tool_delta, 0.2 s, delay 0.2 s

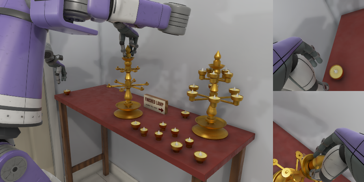R -38 130 1043, 0 100 1, 65 -1 76, 27, tips 16 25 124, 24 67 125, 7 68 125, -10 43 56. L -457 332 1334, 1 100 4, -13 4 -99, 46, tips 15 -16 125, 24 -78 125, 6 -77 125, -10 -40 66. Base. Camera 431, 0 29 96, 100 -1 0

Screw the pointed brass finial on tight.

R500499501501500416501t499500500i500500500m500499500r500497509 L500500500t500500500i500500500m500500500r500500499 B500500500
